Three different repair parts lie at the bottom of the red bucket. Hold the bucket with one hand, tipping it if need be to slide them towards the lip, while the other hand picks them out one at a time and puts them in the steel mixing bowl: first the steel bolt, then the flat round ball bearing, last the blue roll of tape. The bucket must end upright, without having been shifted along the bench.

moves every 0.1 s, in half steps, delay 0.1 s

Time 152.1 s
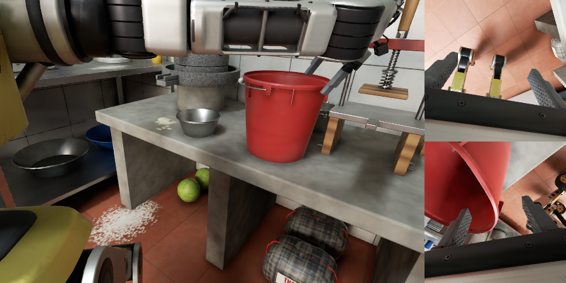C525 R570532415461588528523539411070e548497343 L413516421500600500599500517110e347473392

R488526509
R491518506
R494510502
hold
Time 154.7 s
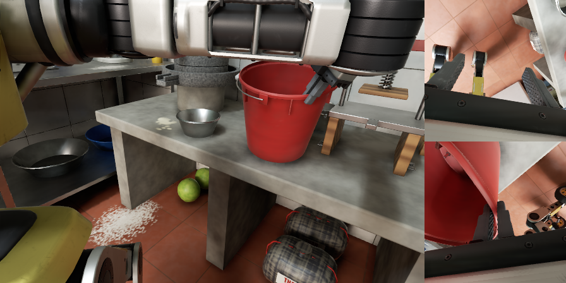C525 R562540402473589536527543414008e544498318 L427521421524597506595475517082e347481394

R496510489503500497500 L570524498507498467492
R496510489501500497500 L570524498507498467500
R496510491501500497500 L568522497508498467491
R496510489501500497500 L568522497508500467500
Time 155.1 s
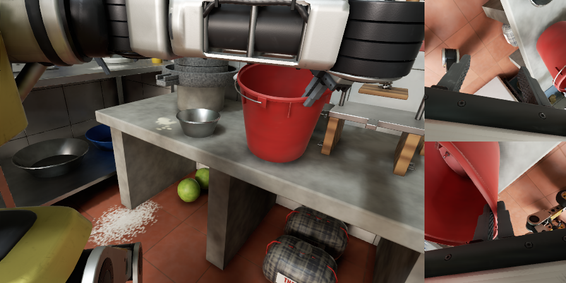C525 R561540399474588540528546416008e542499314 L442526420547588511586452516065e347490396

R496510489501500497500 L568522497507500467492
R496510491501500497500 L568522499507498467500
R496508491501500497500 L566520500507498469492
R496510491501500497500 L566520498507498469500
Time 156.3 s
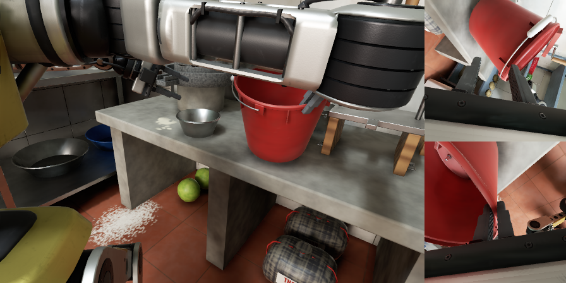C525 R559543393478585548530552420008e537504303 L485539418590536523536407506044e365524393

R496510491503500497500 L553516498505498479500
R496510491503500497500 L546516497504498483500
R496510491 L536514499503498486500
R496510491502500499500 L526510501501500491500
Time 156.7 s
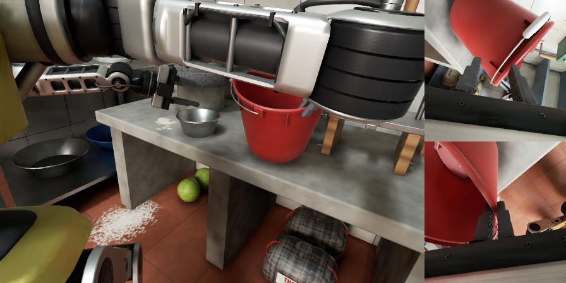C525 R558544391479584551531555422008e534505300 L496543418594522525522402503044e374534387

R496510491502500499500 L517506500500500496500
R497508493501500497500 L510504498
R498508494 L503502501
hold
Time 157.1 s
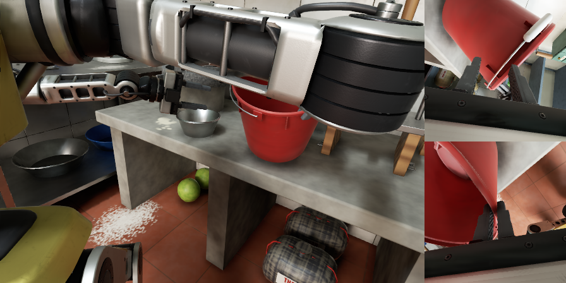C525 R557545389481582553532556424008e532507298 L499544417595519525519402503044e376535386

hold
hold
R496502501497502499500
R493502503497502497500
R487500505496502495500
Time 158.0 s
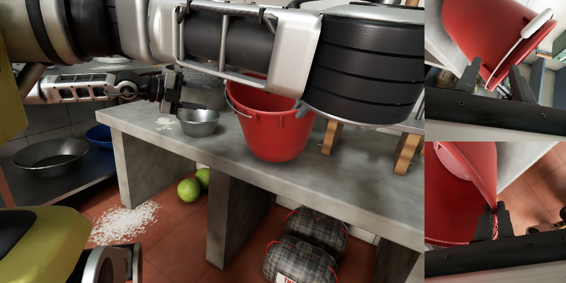C525 R553544391488586550534551421008e532503296 L499544418595519525519402503044e376535387

R471488520491504488500
R472488522489502489500
R472488522489502489500
R476488520490502491500
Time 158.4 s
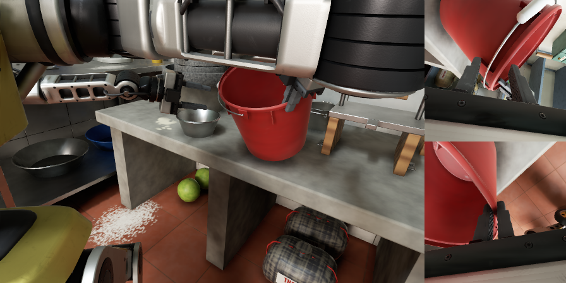C525 R547541394498590544536542416008e535497300 L499544418595519525519402503044e376535387

R479488519491502493500
R481490518491502495500
R485494517494502496500
R490496513495500498500
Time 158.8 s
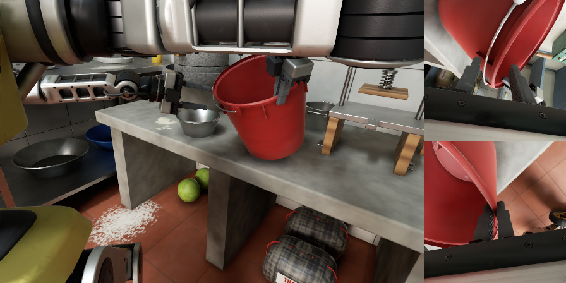C525 R543538398505593538536534413008e539493306 L499544418595519525519402503044e376535387

R493498509497500499500
hold
hold
hold
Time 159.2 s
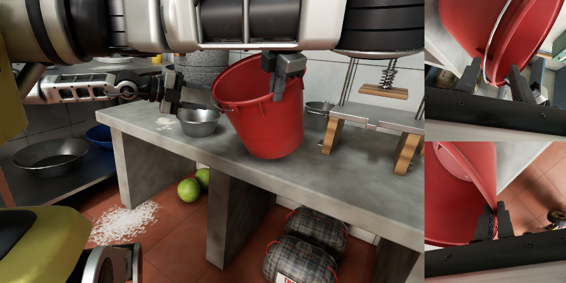C525 R542538399506593536536532412008e539493308 L499544418595519525519402503044e376535387

L512506502502500499504
L523510504
L532510505
L531508507
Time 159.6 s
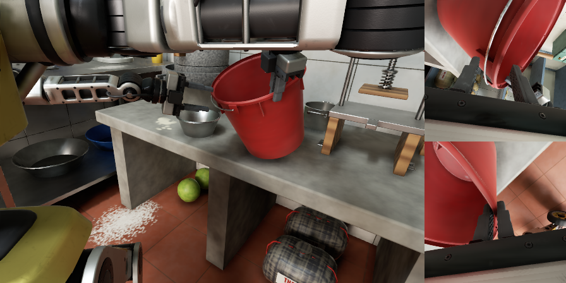C525 R542538399506593536536532412008e539493308 L502545418595518525518402502048e381534386

L524506508
L517504506500500500497
L512502502
L505502502
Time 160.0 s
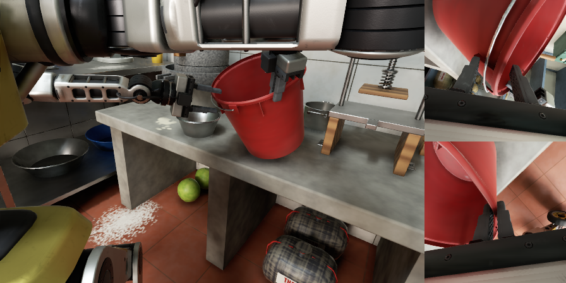C525 R542538399506593536536532412008e539493308 L507546419595518525518402502045e385531386

L503502501500500500497
hold
hold
L500500500500500500497
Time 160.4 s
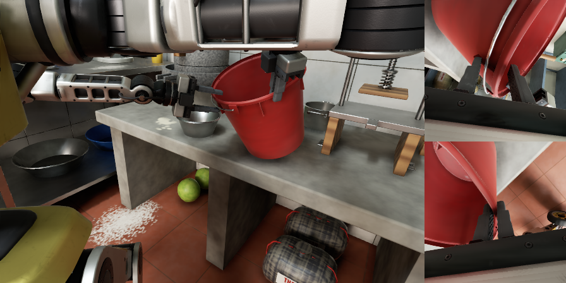C525 R542538399506593536536532412008e539493308 L507546420595518525518402502042e386531386

hold
L500500500500500500497
hold
L500500500498500501497
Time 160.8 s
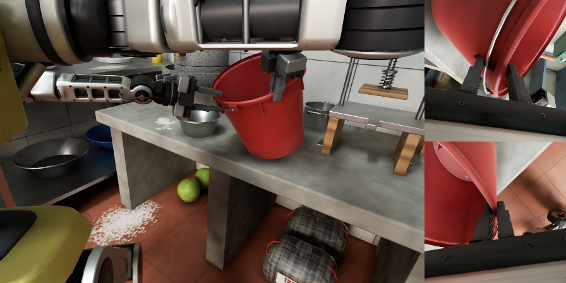C525 R542538399506593536536532412008e539493308 L507546419595518525518402502036e386531386

hold
L500500500501500502497
hold
L500498500500500500497
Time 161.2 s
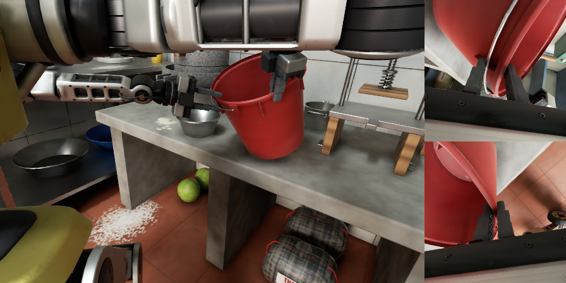C525 R542538399506593536536532412008e539493308 L507547419595519525519402502031e386531386

hold
L502498499499500498497
hold
hold
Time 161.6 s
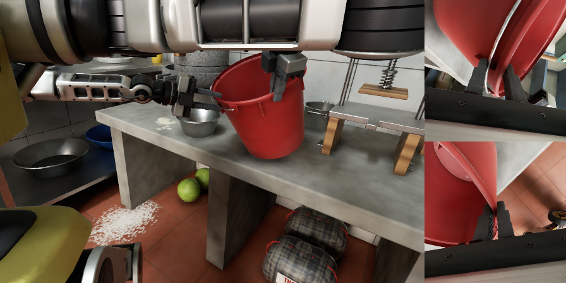C525 R542538400506593536535532412008e539493308 L507546420595519525519402502026e386531386

hold
R500500500500500500500
hold
hold
L502500499
R500500500500500500522
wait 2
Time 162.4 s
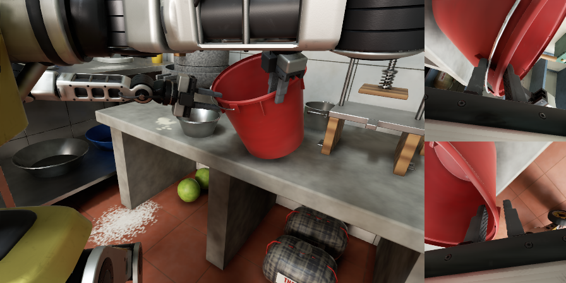C525 R542538400505593536535532412030e539493308 L508546419595519525519402502027e386531386

hold
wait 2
R493478494500498500500
R486454491497498499500
R480434499499494496500
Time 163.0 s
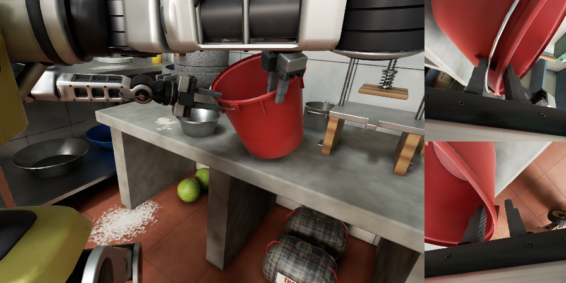C525 R541534399505593536536532412030e539492307 L507546419595519525519402503026e386531386

R477434518498490494500
R479468551494486491500
R485508581489484487500
R486530591484484487500e534498624
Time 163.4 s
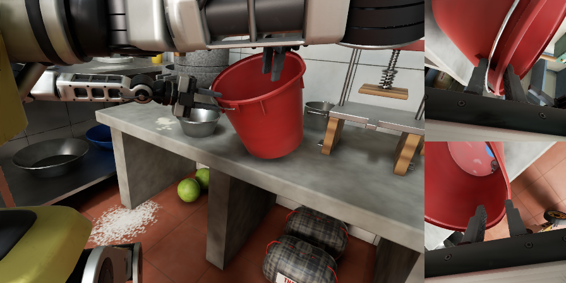C525 R536525406508594534545527415030e545489321 L507546419595519525519402503026e386531386

R485540583480486486497e524510626
R491562564480490488500e511514605
R499584546481492490500
R507594528484494493500
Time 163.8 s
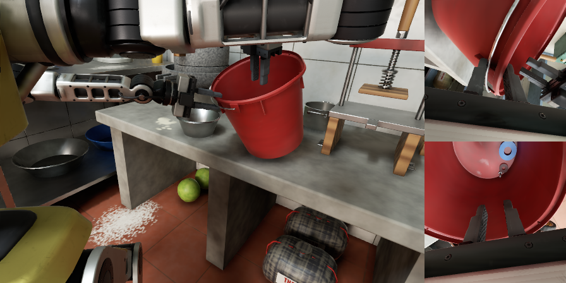C525 R534536422514597520554510416027e548492344 L507546420595519525519402503026e386531386

R510598520485494495500
R511600517488494496500
R511600517488496496500
R511598517488496496500
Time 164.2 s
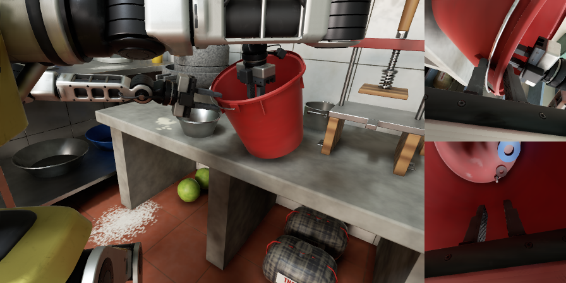C525 R536557426516598510558499419027e547495354 L507546420595519525519402503026e386531386

R510594520488496496500
R509584518490496495500
R508572516492498497500
R507554512495498498500
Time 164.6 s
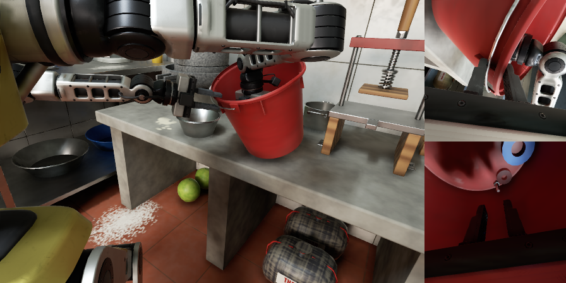C525 R538577430519598502560490421027e545501364 L507546420595519525519402503026e386531386

R506538509496498500500
R502518506
R501506502
hold
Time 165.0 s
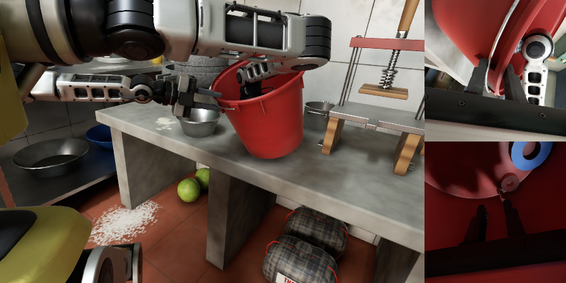C525 R539584432519598499561487421027e543504367 L507546420595519525519402503026e386531386

hold
hold
Re501494502
hold
Re500490506
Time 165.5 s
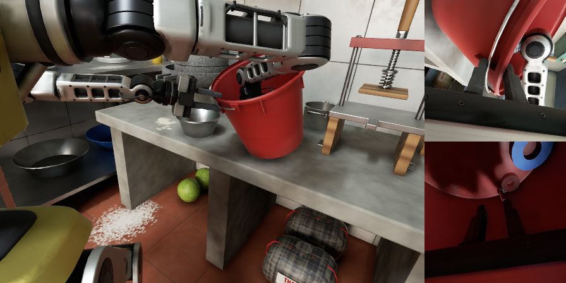C525 R539584432519598499561487421027e543503367 L507546420595519525519402503026e386531386

hold
Re500488506
hold
Re498488507 Le503498501
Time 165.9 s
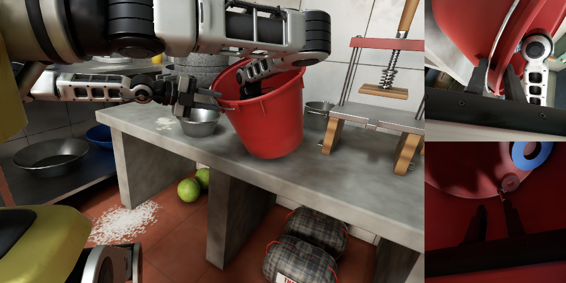C525 R539583432519598499561487421027e543501368 L507546420595519525519402503026e386531386

hold
Re498488505 Le501500502
hold
Re498486507 Le501500502
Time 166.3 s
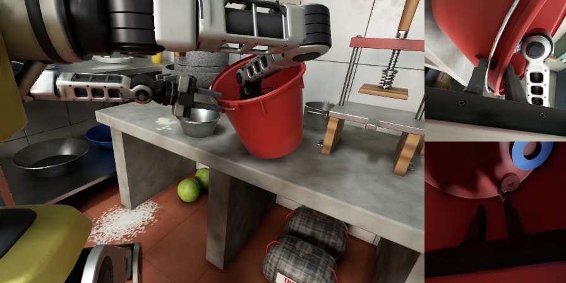C525 R539583432519598499561488421027e543499369 L507546419595519525519402503026e386531386

hold
hold
hold
hold
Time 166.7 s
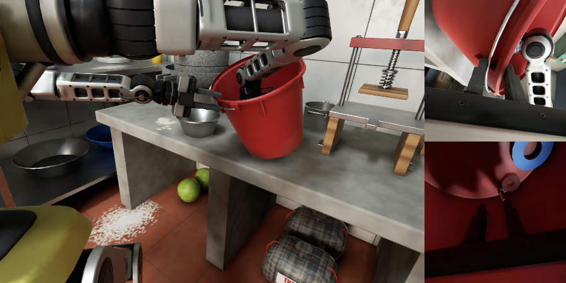C525 R539583432519598499561488421027e543497369 L507546419595519525519402503026e386531386

R507508491497490499495
R513516484497480497500
R518522486497482497500
R517526493497486497500
